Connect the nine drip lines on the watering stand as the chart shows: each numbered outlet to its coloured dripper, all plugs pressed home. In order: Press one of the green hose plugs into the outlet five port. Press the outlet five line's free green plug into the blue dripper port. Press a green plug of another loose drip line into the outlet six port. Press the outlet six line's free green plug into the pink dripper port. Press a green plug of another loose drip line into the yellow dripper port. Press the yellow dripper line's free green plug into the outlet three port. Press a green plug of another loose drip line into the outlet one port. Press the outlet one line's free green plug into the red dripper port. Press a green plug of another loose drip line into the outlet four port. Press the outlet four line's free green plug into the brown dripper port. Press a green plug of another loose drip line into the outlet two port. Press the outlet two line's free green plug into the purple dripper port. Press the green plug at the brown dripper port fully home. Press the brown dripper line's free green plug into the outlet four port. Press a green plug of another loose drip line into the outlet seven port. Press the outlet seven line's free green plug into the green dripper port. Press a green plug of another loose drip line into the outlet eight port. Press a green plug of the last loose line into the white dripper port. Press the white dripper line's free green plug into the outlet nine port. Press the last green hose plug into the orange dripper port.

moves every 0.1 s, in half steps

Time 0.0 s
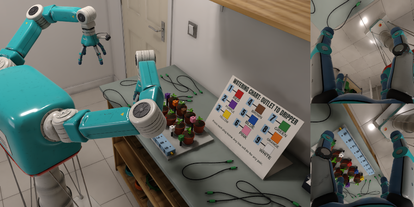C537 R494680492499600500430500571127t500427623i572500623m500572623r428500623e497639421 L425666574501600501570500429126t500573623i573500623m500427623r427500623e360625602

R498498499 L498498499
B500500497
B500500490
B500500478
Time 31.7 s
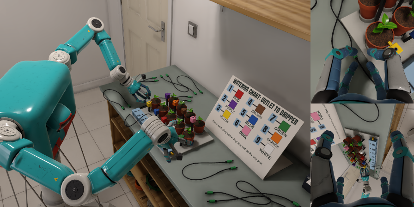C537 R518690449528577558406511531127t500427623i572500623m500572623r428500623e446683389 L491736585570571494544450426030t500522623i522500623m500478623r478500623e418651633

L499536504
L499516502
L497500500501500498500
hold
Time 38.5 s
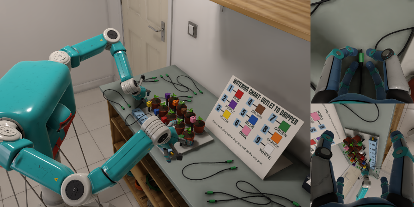C537 R518690448528577558406511531127t500427623i572500623m500572623r428500623e446683389 L487742599533572561586451511026t500519623i520500623m500480623r481500623e442662619

L497510500i499500500m500501500
L499510502r498500501
L499508502
L497508500
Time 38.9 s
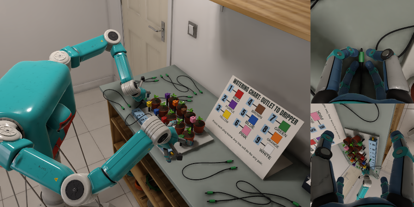C537 R518690448528577558406511531127t500427623i572500623m500572623r428500623e446683389 L487745600533572561586451511025t500519623i519500623m500481623r481500623e442663618

L498508499
L498510499
L497496500
Lm500497501r497500501
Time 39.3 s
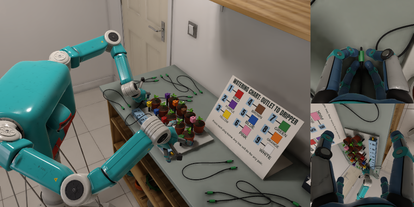C537 R518690448528577558406511531127t500427623i572500623m500572623r428500623e446683389 L487746599533572561586451511023t500519623i519500623m500483622r483500622e443664618

Lm500497501
Lm500499501
hold
hold
L499502502502500501500
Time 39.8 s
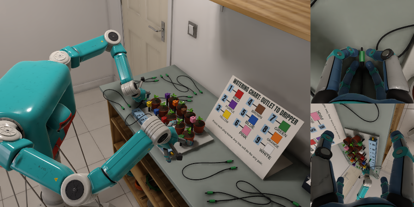C537 R518690448528577558406511531127t500427623i572500623m500572623r428500623e446683389 L487745599533572561586451511024t500519623i519500623m500482623r481500623e443664618

L499504502502498501500t500497500i497500500m500502500r503500500
L499506502t500494497i492500497m500508497r508500497
L499508502t500487494i483500492m500517492r516500492
L499506502t500482490i476500485m500523485r523500486
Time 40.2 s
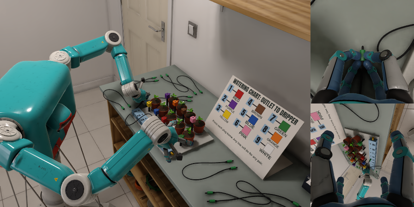C537 R519690449528577558406511531127t500427623i572500623m500572623r428500623e446683389 L487747600532572562587451512007t500510620i508500619m500490620r489500620e443664618

L499504502m500520487
Lt500490494i485500490m500521486r521500487
Lt500489493i483500488m500523484r523500484
hold
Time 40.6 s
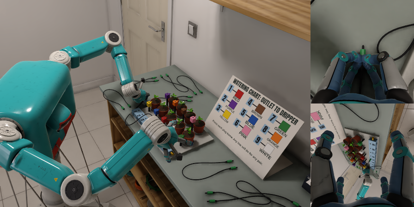C537 R518690448528577558406511531127t500427623i572500623m500572623r428500623e446683389 L487747599532572562586451512002t500506618i506500617m500491620r489500620e443665617

Li482500488r524500483
Lt500491495i485500491m500521486r521500486
L499498502t500495498i490500495m500516491r516500491
L499488502t500499500i495500499m500510495r511500495
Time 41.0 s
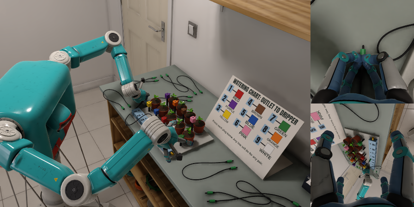C537 R518690448528577558406511531127t500427623i572500623m500572623r428500623e446683389 L487747599532572562587451512002t500506619i506500618m500491620r490500620e443665617

L499478502t500498499i495500498
L499466502t500496498i493500497m500513493r513500493
L499464502t500494497i491500495m500514492r515500492
L500474500t500493496i490500494m500516491r516500491
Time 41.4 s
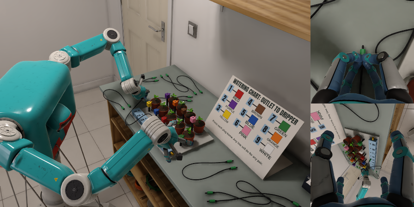C537 R518690448528577558406511531127t500427623i572500623m500572623r428500623e446683389 L487741600532572562586451512003t500507620i505500619m500491621r490500621e442661619

L498490499t500492496i489500493m500517490r517500490
Lt500491495i488500492m500518488r519500488
Lt500491494i486500491m500519487r520500487
L497492500t500490493i485500490m500521486r521500486
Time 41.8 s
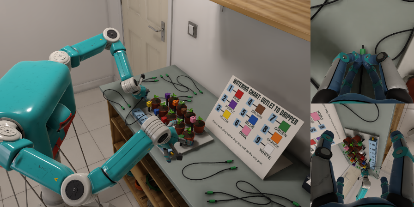C537 R518690448528577558406511531127t500427623i572500623m500572623r428500623e446683389 L487740600532572562587451512002t500506620i505500618m500491621r490500621e441661619

L497470500t500489493i484500489m500522485r522500485
L497442497498498496500r521500486
L492418491486482476500t500489493m500522484r522500485
L486406483472464456500t500488492i483500488m500523483r523500484
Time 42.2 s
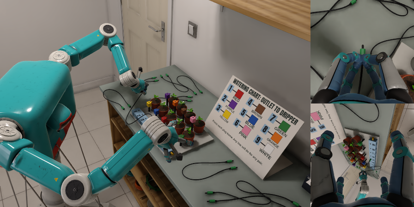C537 R519690448528577558405511531127t500427623i572500623m500572623r428500623e446683389 L486727598535572560579442523001t500506620i505500618m500491621r490500621e438656621

L481410476462454445500t500487491i481500487m500524482r524500483
L481422469459450443500i480500486m500525481r525500482
L482438462457450446500t500486490i480500485m500526480r526500480
L486450454455450447500e494486501
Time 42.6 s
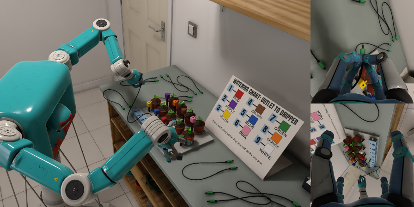C537 R518690449528577558405511531127t500427623i572500623m500572623r428500623e446683389 L483712591546573551535432564001t500505620i505500619m500491621r491500621e431651626

L491462451454452449500e506492492
L496470445453452451500i479500484
L503480443449450452500
L510488441445450454500
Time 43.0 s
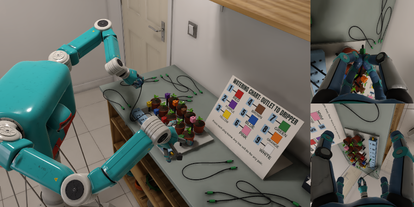C537 R518690448528577558406511531127t500427623i572500623m500572623r428500623e446683389 L483707579555571543486457589001t500505620i505500619m500491621r491500621e434650623

L517496439443452456500
L523500438444454458500
L530506442442454460500
L536510444438454462500
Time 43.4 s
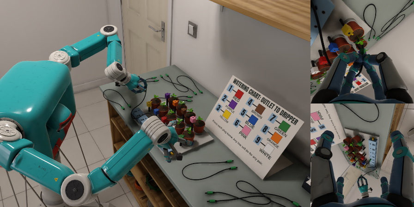C537 R518690448528577558406511531127t500427623i572500623m500572623r428500623e446683389 L489708565564569534449506586001t500505620i505500619m500491621r491500621e442656618

L538516448437454463500
L538520451439456467500e526546475
L540526455451466475500e525542476
L539530459464478483500
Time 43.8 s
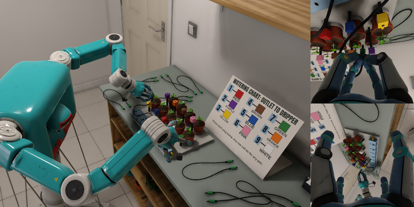C537 R519690448528577558406511531127t500427623i572500623m500572623r428500623e446683389 L499713555570567525434548558001t500505620i505500619m500491621r491500621e448666613

L530536470482488490500
L521538481493496496500
L510522490498500499500
hold
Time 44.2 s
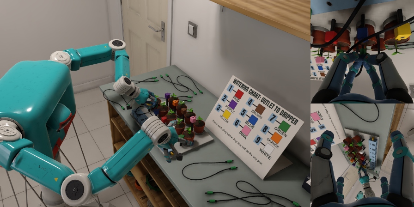C537 R519690448528577558406511531127t500427623i572500623m500572623r428500623e446683389 L503720551571566524433553552001t500505620i505500619m500491621r491500621e451673609

hold
hold
L497498500501500498500
L494500495503500490500
L489502491506500484500
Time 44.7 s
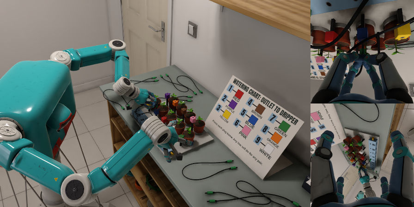C537 R518690449528577558406511531127t500427623i572500623m500572623r428500623e446683389 L502720551573564525435554553001t500505620i505500619m500491621r491500621e451673608

L492500494503500487500
hold
L498498499500500500500
hold
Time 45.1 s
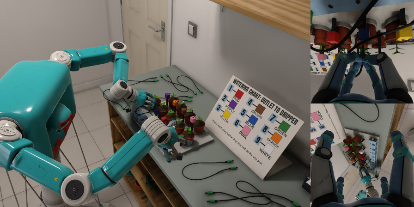C537 R518690449528577558406511531127t500427623i572500623m500572623r428500623e446683389 L502720550576559525438557554001t500505620i505500619m500491621r491500621e452675607

hold
L497496510500500503500
L493496518499500504500
L494496513499500504500
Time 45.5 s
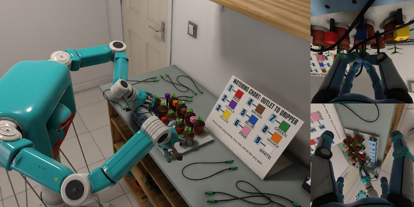C537 R519690448528577558405511531127t500427623i572500623m500572623r428500623e446683389 L501720552575561525437556554001t500505620i505500619m500491621r491500621e451674608

hold
hold
hold
L501502496
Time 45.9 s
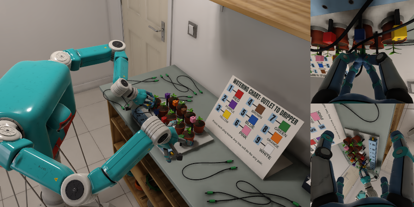C537 R519690448528577558406511531127t500427623i572500623m500572623r428500623e446683389 L501720552575562525436555554001t500505620i505500619m500491621r491500621e450674609

L502506491
L504510493
L500510497
L497510500
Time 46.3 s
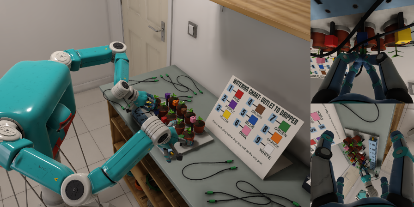C537 R519690448528577558406511531127t500427623i572500623m500572623r428500623e446683389 L502723551575562525436555554001t500505620i505500619m500491621r490500621e451676607

L497508500
L499508502
hold
hold
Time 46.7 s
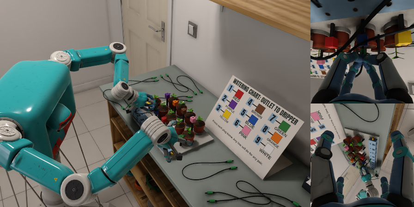C537 R518690448528577558406511531127t500427623i572500623m500572623r428500623e446683389 L502723551575561525437556554001t500505620i505500619m500491621r490500621e451676607

hold
L499510502
L497516500
L497522500
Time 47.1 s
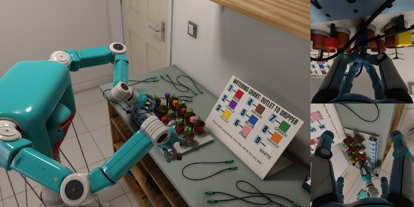C537 R518690448528577558406511531127t500427623i572500623m500572623r428500623e446683389 L502724551576560525437556554001t500505620i505500618m500491621r490500621e451677607

L497526500e501508498
L497532500e501508498
L497528500i480500485
hold
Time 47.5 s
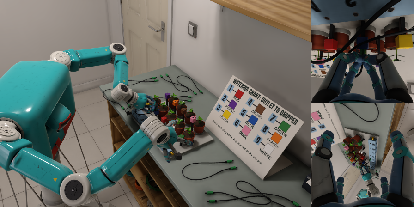C537 R518690448528577558406511531127t500427623i572500623m500572623r428500623e446683389 L502725551577559526438557554001t500505620i505500618m500491621r490500621e452677607

L496528499
hold
hold
L497516500
L497504500
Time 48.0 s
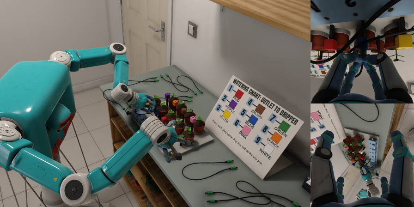C537 R518690448528577558406511531127t500427623i572500623m500572623r428500623e446683389 L502725551576560526437556554001t500505620i505500618m500491621r490500621e452677607

L499500502
L497496500
L497494500
hold
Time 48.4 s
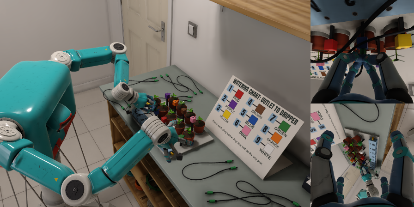C537 R519690448528577558405511531127t500427623i572500623m500572623r428500623e446683389 L502725551575562525436555554001t500505620i505500619m500491621r490500621e451677607

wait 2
Lr526500481
Lt500492494i486500491m500519487r520500487
Lt500502500i500500499m500505496r506500496
Lt500510503i510500504m500494501r495500501
Lt500510503i511500504m500492502r493500502
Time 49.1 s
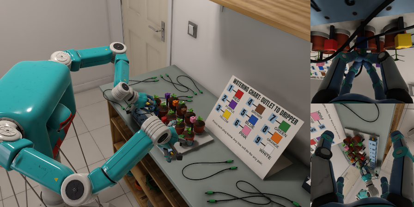C537 R518690448528577558406511531127t500427623i572500623m500572623r428500623e446683389 L502725551575562525436555554009t500511621i509500620m500489621r489500621e451676607

Li509500504m500492502r492500502
L497494500t500505502i508500503m500491502r493500502
L489476501t500502501i507500502m500492502r497500501
L479452506502502501500t500501500m500493501r499500500
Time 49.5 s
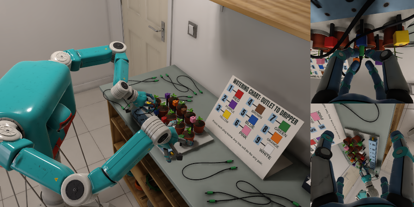C537 R519690449528577558405511531127t500427623i572500623m500572623r428500623e446683389 L501722551575562525436555554022t500517624i518500624m500482623r482500624e451675608

L476434526515512504500i502500500
L478428549529524511500i499500500
L485442563543538517500i498500499m500501500
L490456569555548522500t500505500i503500499m500499499r496500500
